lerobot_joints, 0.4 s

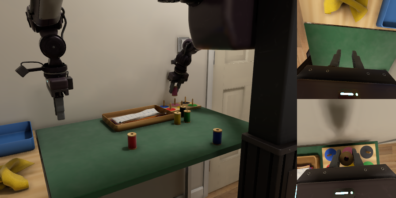R joints 68 27 -86 61 -50 -25 110, 672 -160 880, 43 3 -90, 6 -100 -1, 32. L joints 94 115 -109 116 -71 -9 3, 273 506 953, 10 0 -100, 99 6 10, 32. Torso joints 818. Base. Camera -472 554 1164, 88 -42 -24, -44 -90 -2
{"right_j1.pos": 67.5, "right_j2.pos": 26.9, "right_j3.pos": -85.8, "right_j4.pos": 61.3, "right_j5.pos": -49.5, "right_j6.pos": -24.8, "right_j7.pos": 109.9, "right_grip.pos": 29, "left_j1.pos": 94.3, "left_j2.pos": 114.7, "left_j3.pos": -109.4, "left_j4.pos": 115.6, "left_j5.pos": -70.8, "left_j6.pos": -8.6, "left_j7.pos": 2.8, "left_grip.pos": 29, "t1.pos": 818.1, "forward.pos": 0.0, "left.pos": 0.0, "turn_left.pos": 0.0}

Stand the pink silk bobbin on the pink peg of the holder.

{"right_j1.pos": 67.5, "right_j2.pos": 25.8, "right_j3.pos": -86.2, "right_j4.pos": 58.1, "right_j5.pos": -48.3, "right_j6.pos": -23.5, "right_j7.pos": 108.1, "right_grip.pos": 26, "left_j1.pos": 94.3, "left_j2.pos": 114.7, "left_j3.pos": -109.3, "left_j4.pos": 115.7, "left_j5.pos": -70.8, "left_j6.pos": -8.5, "left_j7.pos": 2.8, "left_grip.pos": 29, "t1.pos": 818.0, "forward.pos": -0.1, "left.pos": -0.1, "turn_left.pos": 0.0}
